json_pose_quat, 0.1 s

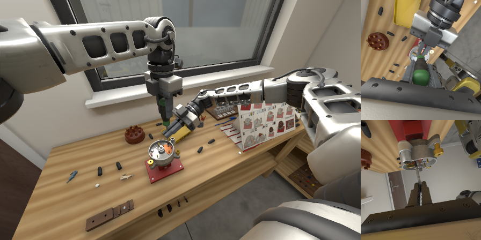R 436 -142 181, -14 89 -43, -99 -15 0, 6. L 436 -143 282, 0 0 -100, -95 -32 0, 29. Base. Head -27 38. Camera 117 -39 506, 71 -35 -61, -45 -89 0
{"right": {"position": [0.436, -0.142, 0.181], "rotation": [0.348, -0.642, 0.550, 0.405], "gripper": 0.006}, "left": {"position": [0.436, -0.143, 0.282], "rotation": [0.001, -0.813, 0.583, 0.000], "gripper": 0.029}, "base": [0.000, 0.000, 0.000], "head": [-0.465, 0.662]}

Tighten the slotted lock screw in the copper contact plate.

{"right": {"position": [0.436, -0.141, 0.181], "rotation": [0.347, -0.642, 0.549, 0.408], "gripper": 0.007}, "left": {"position": [0.436, -0.143, 0.280], "rotation": [-0.003, -0.654, 0.756, -0.001], "gripper": 0.019}}
